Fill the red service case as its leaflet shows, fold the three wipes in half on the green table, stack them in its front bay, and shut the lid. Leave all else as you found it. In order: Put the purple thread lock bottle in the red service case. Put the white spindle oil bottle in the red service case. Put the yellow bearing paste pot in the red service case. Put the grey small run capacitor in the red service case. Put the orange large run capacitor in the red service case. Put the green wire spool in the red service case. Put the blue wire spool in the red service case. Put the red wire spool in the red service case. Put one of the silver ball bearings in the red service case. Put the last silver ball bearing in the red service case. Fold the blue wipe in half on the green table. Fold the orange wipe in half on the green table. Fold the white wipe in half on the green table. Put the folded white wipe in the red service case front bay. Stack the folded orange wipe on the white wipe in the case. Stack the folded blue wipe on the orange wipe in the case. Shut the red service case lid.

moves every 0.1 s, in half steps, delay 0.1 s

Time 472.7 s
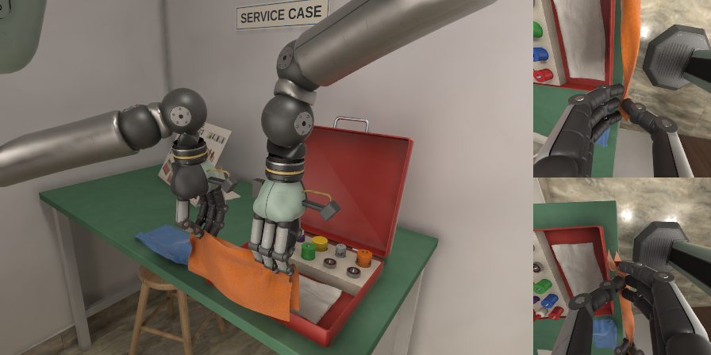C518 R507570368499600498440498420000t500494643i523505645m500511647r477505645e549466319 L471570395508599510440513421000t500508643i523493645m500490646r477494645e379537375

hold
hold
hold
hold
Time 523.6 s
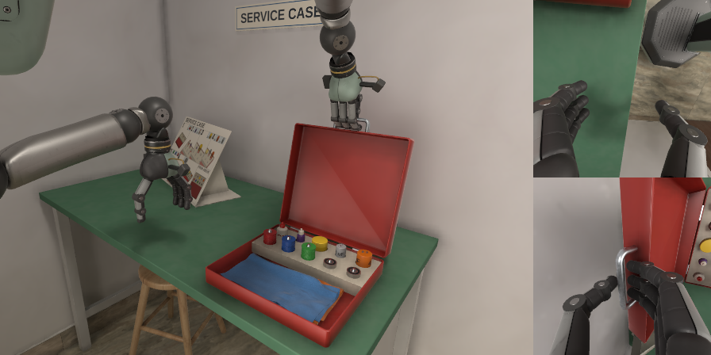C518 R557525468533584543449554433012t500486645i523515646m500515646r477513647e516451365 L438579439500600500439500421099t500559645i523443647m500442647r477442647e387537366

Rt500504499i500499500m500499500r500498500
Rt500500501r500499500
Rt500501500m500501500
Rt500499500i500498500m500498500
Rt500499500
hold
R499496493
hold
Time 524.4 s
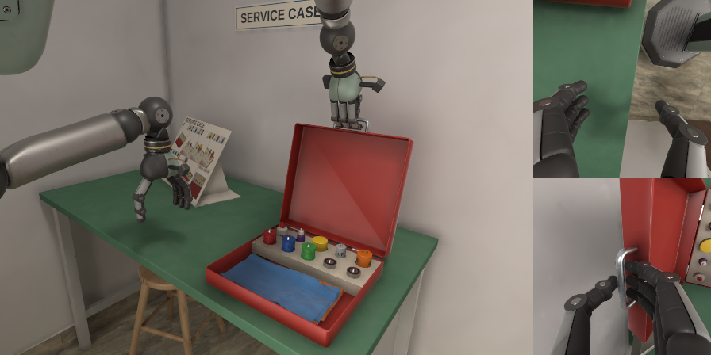C518 R557525468533584543449554433009t500487645i523512647m500513646r477512647e516451365 L438579439500600500439500421099t500559645i523443647m500442647r477442647e387537366

R497498494
hold
hold
R495498491
R492498488
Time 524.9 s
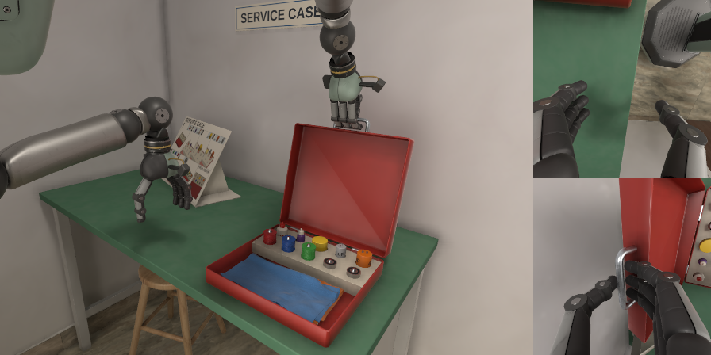C518 R557525468533584543449554433008t500486645i523512647m500513646r477512647e517451365 L438579439500600500439500421099t500559645i523443647m500442647r477442647e387537366

R491496484
R487494480
R485492478
R485494478
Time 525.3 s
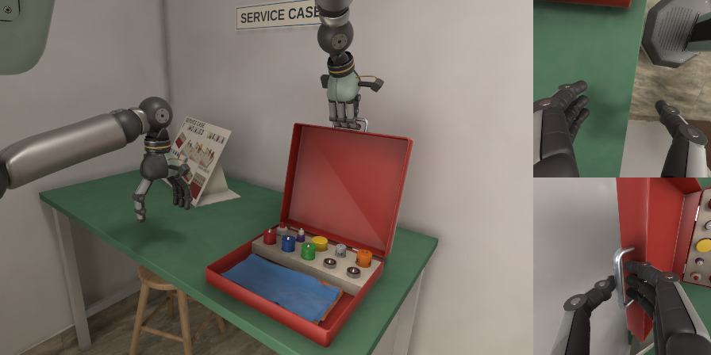C518 R555524466534584543449555433009t500485645i523512647m500512646r477512647e521449362 L438579439500600500439500421099t500559645i523443647m500442647r477442647e387537366

R484494479t500501499
R485494481
R487494482t500502499
R489494485
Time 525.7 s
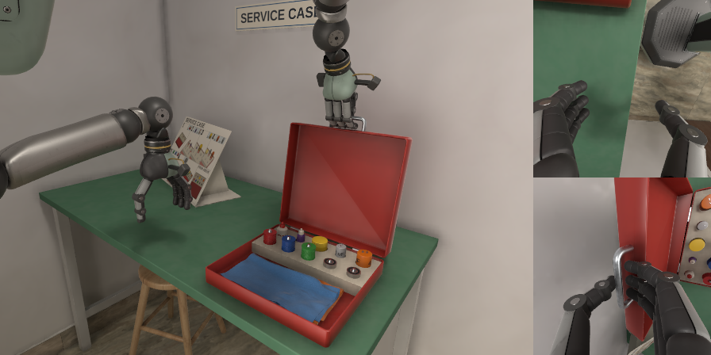C518 R552523461534584543449555433009t500486645i523512647m500512646r477512647e527447357 L438579439500600500439500421099t500559645i523443647m500442647r477442647e387537366

hold
R497498494
hold
hold
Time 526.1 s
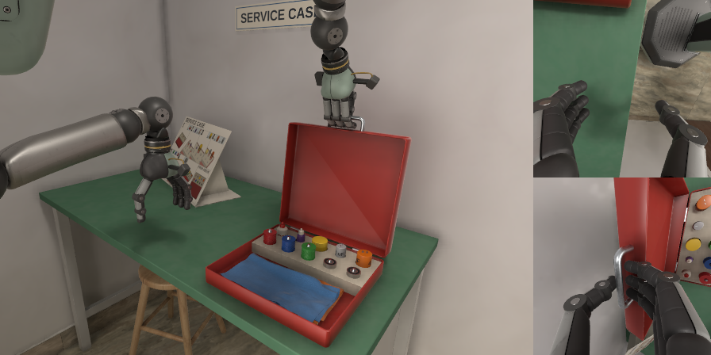C518 R551523460534584543449555433009t500486645i523512647m500512646r477512647e528446356 L438579439500600500439500421099t500559645i523443647m500442647r477442647e387537366

Rt500502500
hold
hold
R499500499t500501500
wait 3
R492494488503498500500
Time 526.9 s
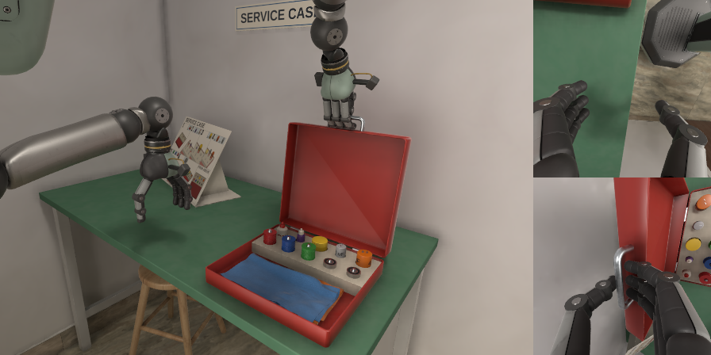C518 R551523460533584543449554433008t500487645i523512647m500512646r477512647e527447357 L438579439500600500439500421099t500559645i523443647m500442647r477442647e387537366

R485490478
R480490469501500499500t500499500
R475492464501500499500t500499500
R469494458
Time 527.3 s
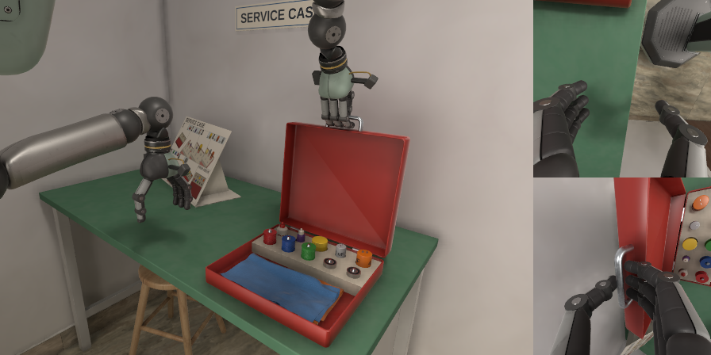C518 R549522457533583544450556434008t500487645i523512647m500512646r477512647e531445353 L438579439500600500439500421099t500559645i523443647m500442647r477442647e387537366

R465496453t500501500
R461498449
R460502447501500499500
R460504447
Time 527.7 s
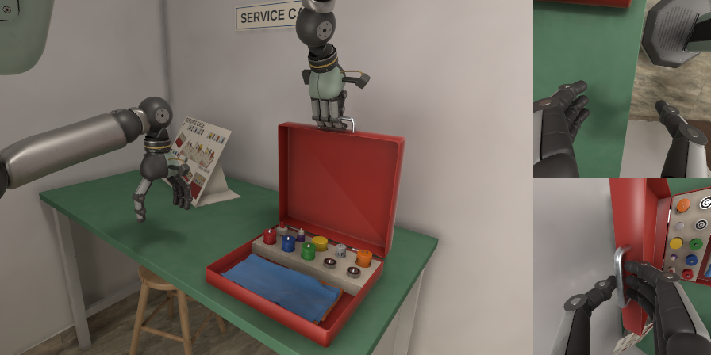C518 R541522447534583545450556434009t500486645i523512647m500512646r477512647e537444346 L438579439500600500439500421099t500559645i523443647m500442647r477442647e387537366

R458508446
R458510449
R458512449500500500500
R461516449
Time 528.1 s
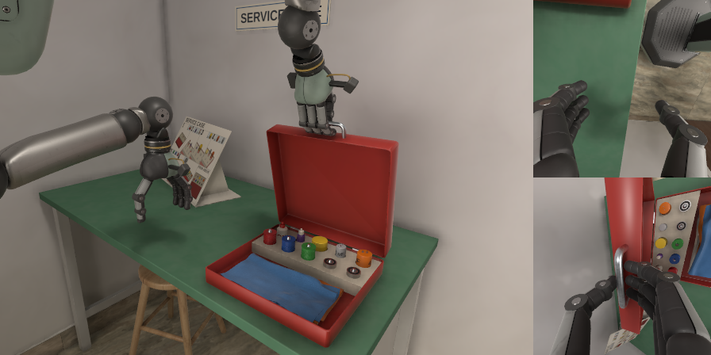C518 R531524434534582546451557435008t500487645i523512647m500512646r477512647e542445339 L438579439500600500439500421099t500559645i523443647m500442647r477442647e387537366

R463518450t500499500
R463520450500500500500
R461524452
R462526453501500499500
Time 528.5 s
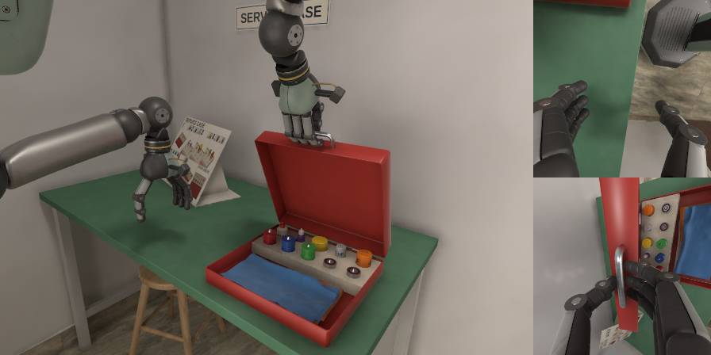C518 R524528425534582546451558435009t500486645i523512647m500512646r477512647e543447337 L438579439500600500439500421099t500559645i523443647m500442647r477442647e387537366

R464528452
R465532453
R465532456t500501500e495502510
R465534456501500499500e491492517
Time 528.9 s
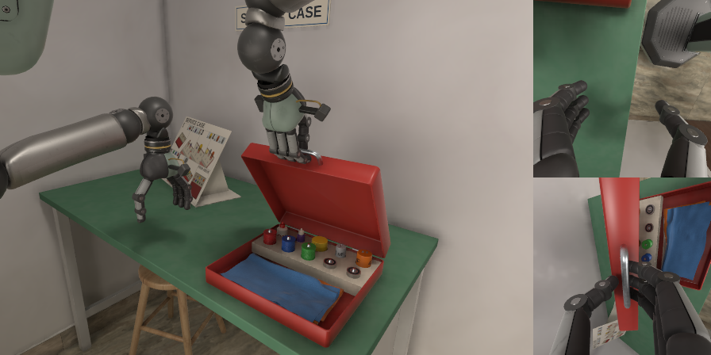C518 R517534415535581547451558435009t500486645i523512647m500513646r477512647e544451336 L438579439500600500439500421099t500559645i523443647m500442647r477442647e387537366

R466536458e494504517
R466540458e492522512
R469542460e491530511
R470544462
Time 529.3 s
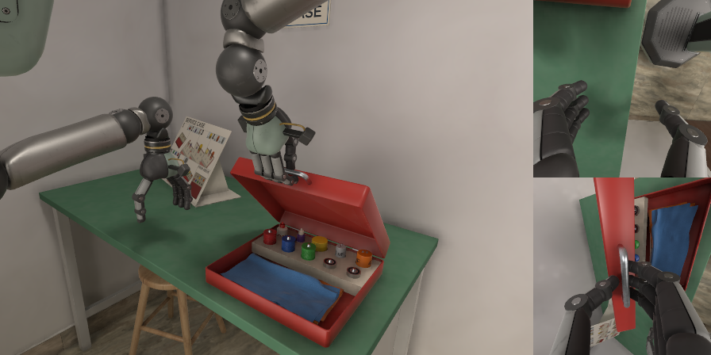C518 R510543406535581547451559436009t500487645i523513647m500513646r477512647e542452339 L438579439500600500439500421099t500559645i523443647m500442647r477442647e387537366

R470546462501500499500
R475546466m500499500
R474544469
R478542474
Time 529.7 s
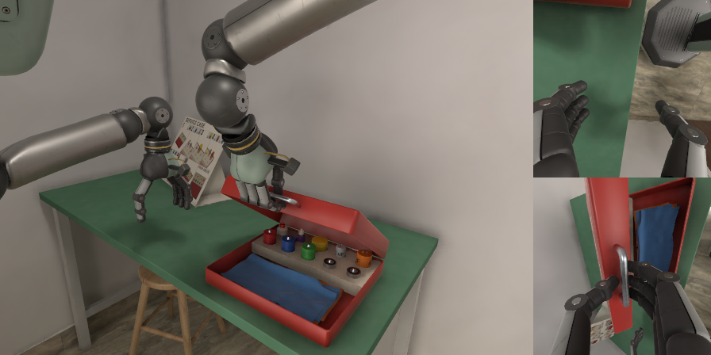C518 R503555397536580548452560436008t500487645i523513647m500513646r477512647e539463342 L438579439500600500439500421099t500559645i523443647m500442647r477442647e387537366

R481542474m500499500
R485534478501500499500
R488526484
R492514491
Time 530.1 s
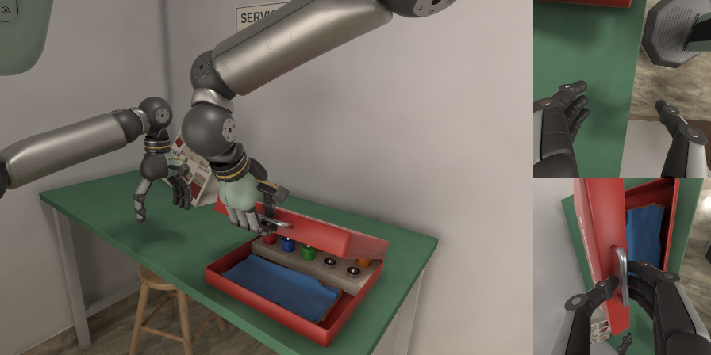C518 R500563393536580548452560436008t500487645i523513647m500512647r477512647e537470343 L438579439500600500439500421099t500559645i523443647m500442647r477442647e387537366

hold
Ri500499500
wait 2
Ri500499499
hold
R499496499
Rm500499500
hold
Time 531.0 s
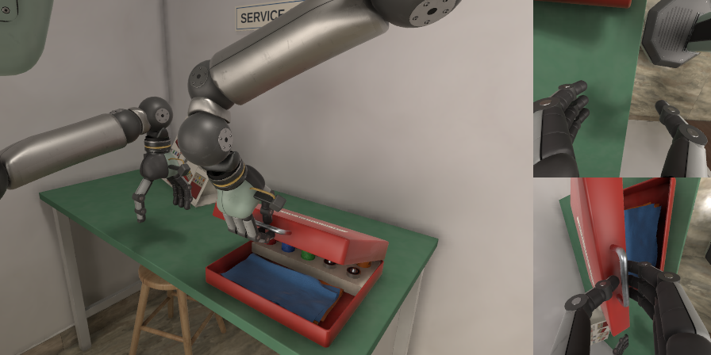C518 R499564392536580548452560437008t500487645i523512647m500512647r477512647e537470343 L438579439500600500439500421099t500559645i523443647m500442647r477442647e387537366

Ri500498500
hold
R496504496
R493514493500502500500
R489526488i500499499
R486534485e490516507
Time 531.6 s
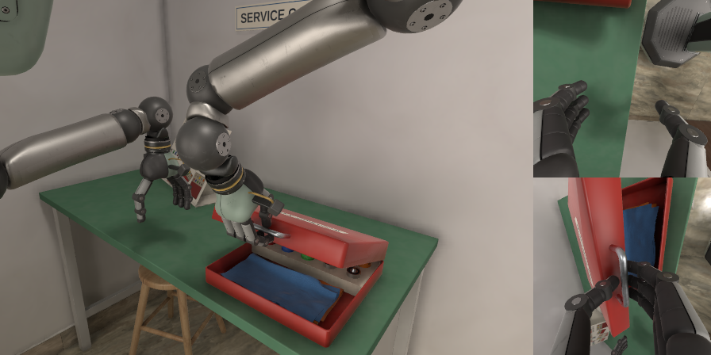C518 R499567391537580548451560437008t500487645i523512647m500512647r477512647e536472343 L438579439500600500439500421099t500559645i523443647m500442647r477442647e387537366

R487540482e488516505
R488542484
R487544482
R488546484
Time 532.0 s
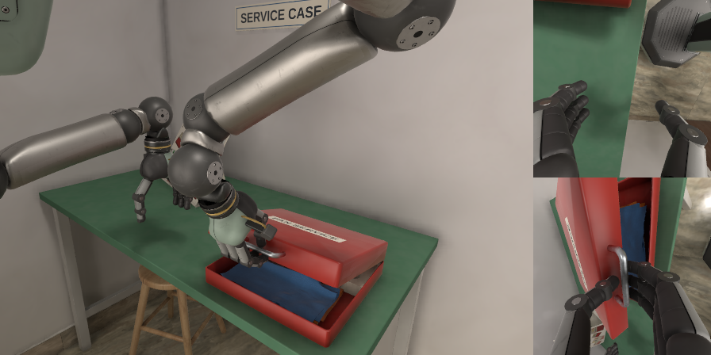C518 R496578388537580548451560437008t500487645i523512646m500512647r477512647e533478344 L438579439500600500439500421099t500559645i523443647m500442647r477442647e387537366

R489546485501500499500
R491544487
R492540491
R493536493
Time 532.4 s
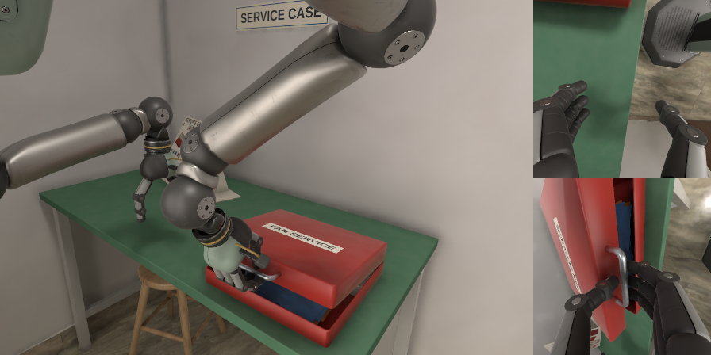C518 R494587386537579548452561437008t500487645i523512646m500512647r477512647e530481346 L438579439500600500439500421099t500559645i523443647m500442647r477442647e387537366

R493534493e488510508
R495528494e493514498
R497522494e493510501
R499518496e491504505
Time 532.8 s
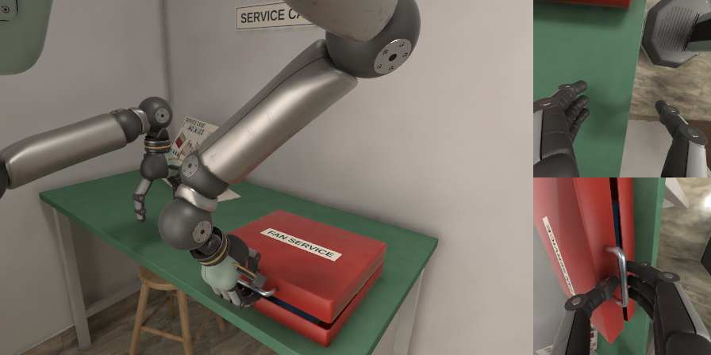C518 R493594385537579548451561437008t500487645i523512646m500512647r477512647e527483347 L438579439500600500439500421099t500559645i523443647m500442647r477442647e387537366

R497514497i500499500e491502508
R497512497501500499500e494502508
R499508499e494504503
R499506499i500499500e500504497
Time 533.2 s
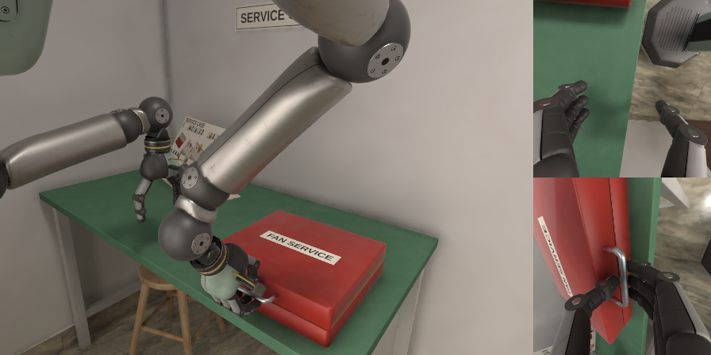C518 R493598384538579549452562438008t500487645i523512647m500512647r477512647e526485348 L438579439500600500439500421099t500559645i523443647m500442647r477442647e387537366

R499504499e502504496
R500502497i500501500e503502497
Ri500501500
hold
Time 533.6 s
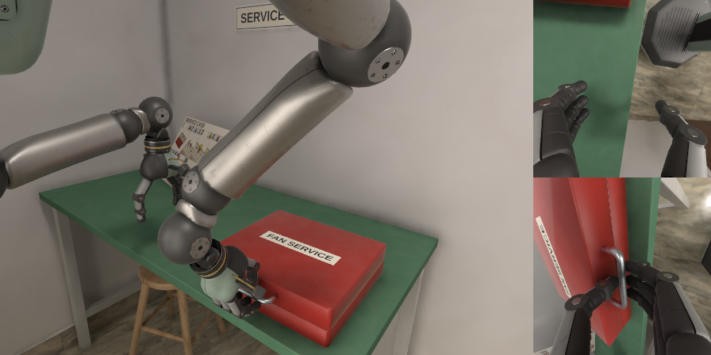C518 R493599384538579549452562438007t500487645i523512647m500512647r477512647e526486347 L438579439500600500439500421099t500559645i523442647m500442647r477442647e387537366

hold
R497496497t500497500i500503500m500503500r500503500 Lt500503500i500497500m500497500r500497500
Rt500495500i500504500m500505500r500504500 Lt500507500i500493500m500493500r500493500
R499496496i500504500r500504500 Lt500510500i500490500m500490500r500490500
R497494494t500499500i500501500m500501500r500501500 Lt500511500i500489500m500489500r500489500
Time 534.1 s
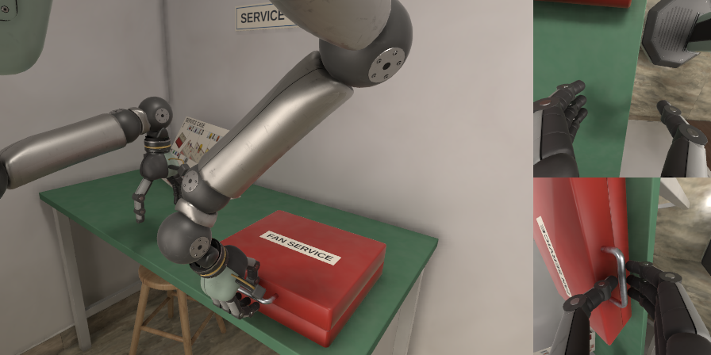C518 R493598384538579549452562438015t500483645i523515647m500515647r477515647e526486347 L438579439500600500439500421111t500565645i523436647m500436647r477436647e387537366

R496494496t500497500i500503500m500503500r500503500 Lt500511500i500490500m500490500r500490500
R496494496t500499500i500501500m500501500r500501500
R495490494t500497500i500503500m500503500r500503500 Lm500498500r500498500
R493486493t500499500i500501500m500501500r500501500
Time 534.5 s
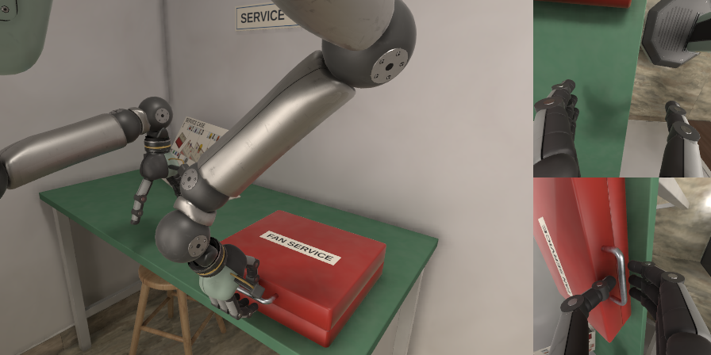C518 R493597383538579549452562438018t500482645i523517647m500517647r477517647e526486346 L438579439500600500439500421126t500575645i523426647m500426647r477426647e387537366

R495486491t500496500i500504500m500504500r500504500
R493488490t500499500i500501500m500501500r500501500
R491482487t500496500i500504500m500504500r500504500
R487474482t500499500i500501500m500501500r500501500
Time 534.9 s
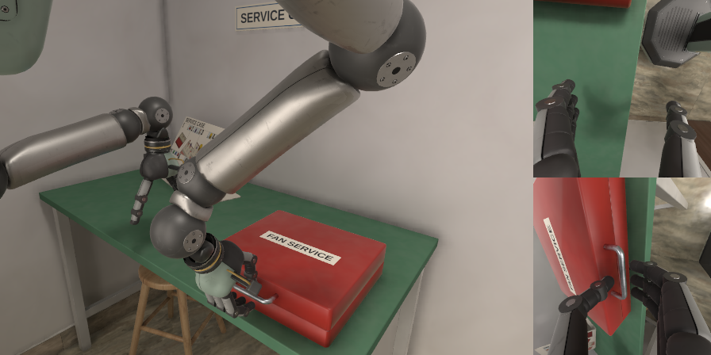C518 R491594382538579549452562438023t500479645i523520647m500520647r477520647e529487343 L438579439500600500439500421126t500576645i523426647m500426647r477426647e387537366

R488466475t500496500i500504500m500504500r500504500
R493460471500500500500t500493500i500506500m500506500r500506500
R494454467t500490500i500509500m500509500r500509500
R499450466500500500500t500488500i500511500m500511500r500511500
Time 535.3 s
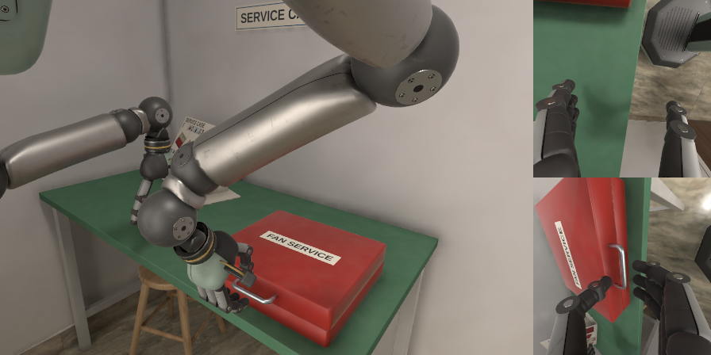C518 R489585376537579549452561437036t500473645i523526647m500526647r477526647e534492331 L438579439500600500439500421126t500576645i523426647m500426647r477426647e387537366

R507454466499500501500t500488500i500512500m500512500r500512500
R517462468t500488500i500512500m500512500r500512500
R525468474497500503500t500488500i500512500m500512500r500512500 L499500499
R533474480494500503500t500487500i500512500m500512500r500512500
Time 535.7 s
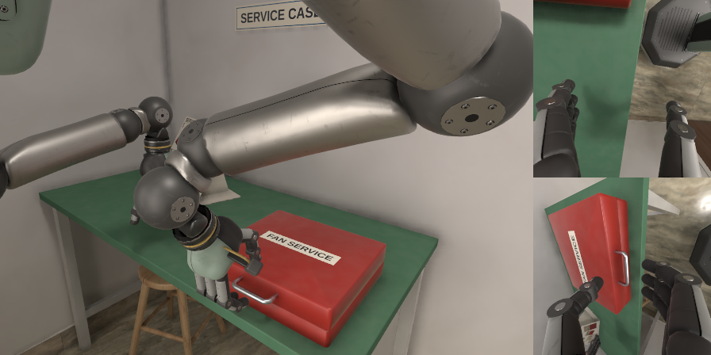C518 R493577369536580547451559436063t500460646i523540647m500540647r477540647e540493317 L438579439500600500439500421126t500576645i523426647m500426647r477426647e387537366

R538478479493500504500t500487500i500512500m500512500r500512500
R539476478494500505500t500487500i500512500m500511500r500512500e532422506
R538476479494500505500t500487499i500511499m500511499r500511499e534414507
R538478479493500504500t500488499i500511499m500511499r500511499
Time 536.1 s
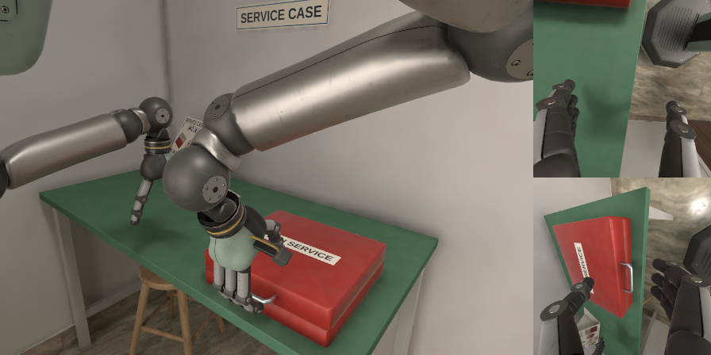C518 R500572365533583544449555434088t500447646i523553647m500552647r477553647e546483315 L438579439500600500439500421126t500576645i523426647m500426647r477426647e387537366

R538478476493500504500t500488500i500511500m500512500r500511500e527440462
R538478476494500505500t500487500i500512500m500512500r500512500e525450436
R536478477494500505500t500487499i500510500m500510500r500510500e523466422
R536478477494500505500t500493501i500509500m500508500r500509500e513478417
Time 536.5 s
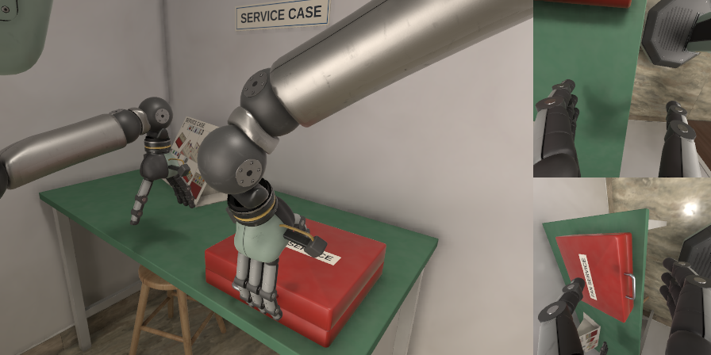C518 R510567360530587539447549431121t500430645i523569647m500569647r477569647e553468303 L438579439500600500439500421126t500576645i523426647m500426647r477426647e387537366

R538476479494500505500t500494500i500505500m500505500r500505500e509472427
R533478480493500504500e508472447
R525484485494500503500e506478465
R516490491497500503500
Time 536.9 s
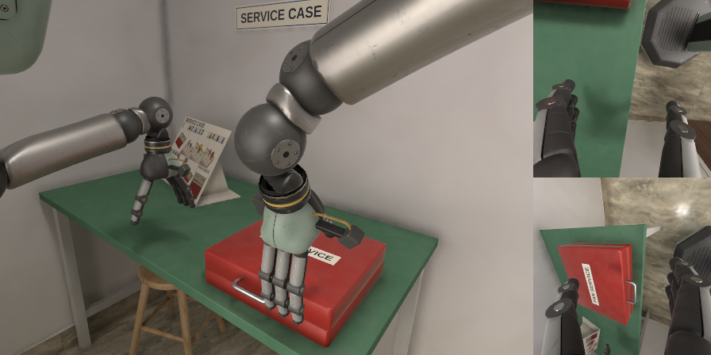C518 R517563355527590535446544429126t500425645i523574646m500574647r477574646e555462290 L438579439500600500439500421126t500576645i523426647m500426647r477426647e387537366

R507494496
hold
hold
hold
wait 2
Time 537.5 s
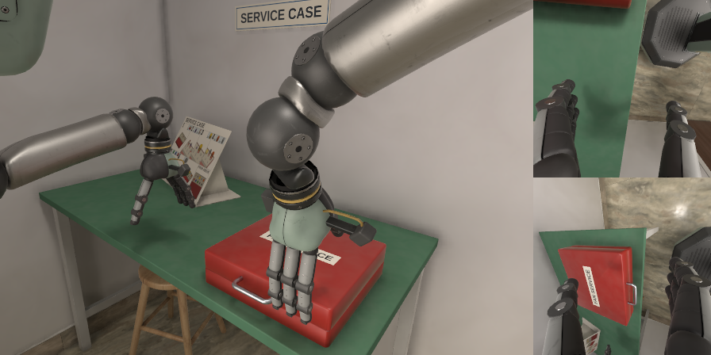C518 R519563355526590535445543429126t500424645i523574646m500574647r477574646e555461288 L438579439500600500439500421126t500576645i523426647m500426647r477426647e387537366

R497500500 L497500500
hold
hold
hold
hold
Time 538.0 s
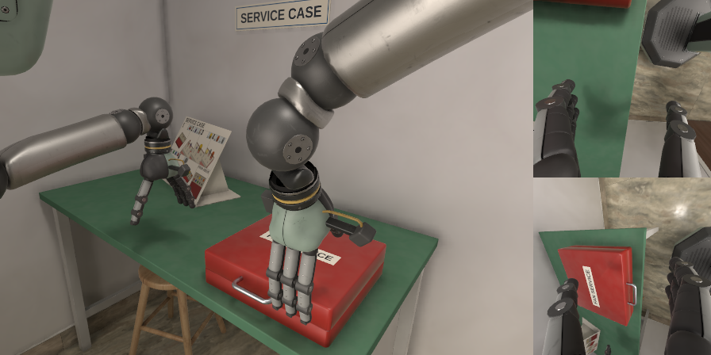C518 R519563355526590535445543429126t500424645i523574646m500574647r477574646e555461288 L438579439500600500439500421126t500576645i523426647m500426647r477426647e387537366

hold
hold
hold
hold
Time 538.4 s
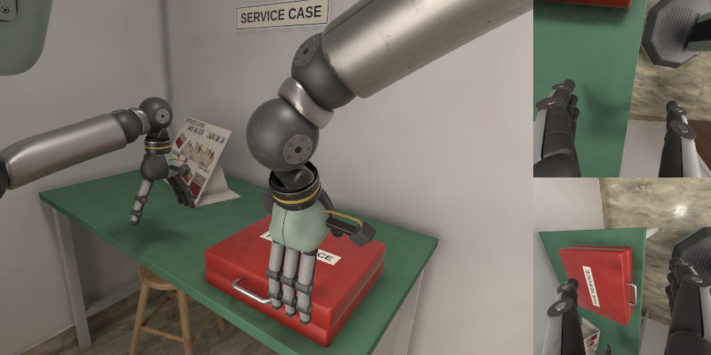C518 R519563355526590535445543429126t500424645i523574646m500574647r477574646e555461288 L438579439500600500439500421126t500576645i523426647m500426647r477426647e387537366

done
